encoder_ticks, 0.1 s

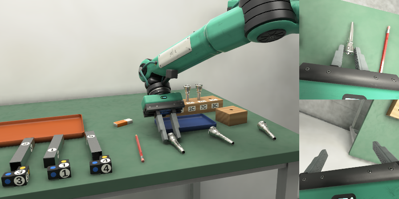R joints 99 16 -84 74 -84 98 -116, 667 -27 267, 2 3 -100, 8 100 4, 110. L joints 88 46 -118 58 88 -103 -23, 586 567 17, -55 37 -74, 56 83 0, 26. Torso joints 587. Camera 140 1192 319, 62 -75 -25, -78 -63 -3
3173,2227,1092,2893,1092,3163,731,110,3050,2570,711,2711,3054,872,1789,26,587

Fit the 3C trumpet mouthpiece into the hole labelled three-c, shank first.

3173,2228,1092,2894,1092,3163,731,110,3059,2575,712,2721,3053,864,1792,0,587
